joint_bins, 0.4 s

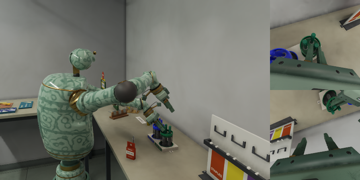R joints 138 59 -118 116 105 -86 -89, 531 -305 1156, 57 -9 -82, 15 99 0, 60. L joints 74 -6 -76 74 56 -75 62, 562 -182 978, 55 -44 -71, -63 -78 0, 13. Torso joints 330. Base. Camera -71 -1351 1540, 34 91 -23, 94 -35 1

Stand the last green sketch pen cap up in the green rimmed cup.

128 128 128 128 128 128 128 139 128 129 128 129 128 128 128 65 128 128 128 128
